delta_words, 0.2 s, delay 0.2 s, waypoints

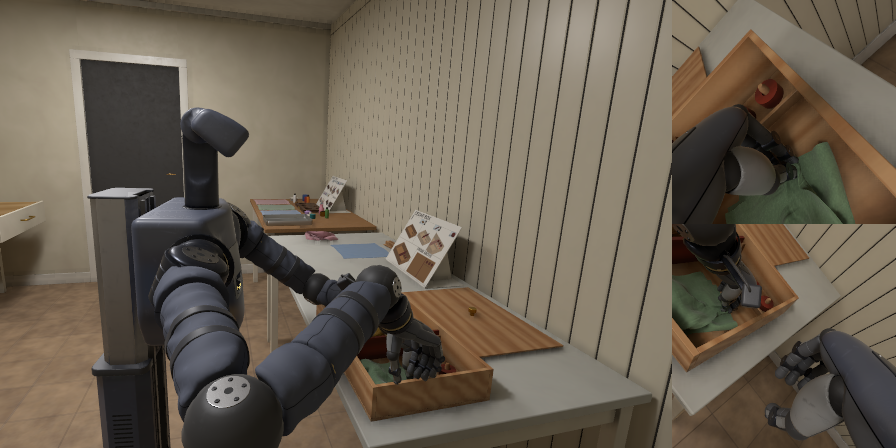R 147 422 673, 0 100 0, 79 0 62, 29, tips 15 25 124, 21 69 125, 5 69 125, -12 69 121, -28 71 109. L 213 578 881, -6 100 -1, -99 -6 -14, 0, tips 15 -42 125, 22 -53 126, 1 -50 126, -12 -47 122, -28 -49 109. Base. Camera 605, 1 21 98, 100 -4 0

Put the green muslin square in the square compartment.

R right 0 tipaway 0 open 1t500500500i500501500r499500500l500500500 L right 4 up 4 near 8 tipright 1t505461478i497524489m504514493r500500500l500500500 B500500500
